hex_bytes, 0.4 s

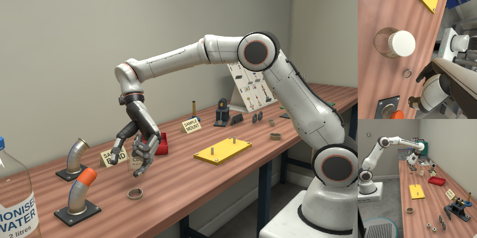R -174 418 899, -45 67 -59, 84 55 -2, 34, tips 21 28 177, 21 105 178, 9 61 105, -14 57 94, -31 56 85. Base. Camera 525, -1 29 96, 100 4 0

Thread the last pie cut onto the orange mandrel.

86891D83C9B0855D41C04800800800800800800800800800800800800800800800800800800
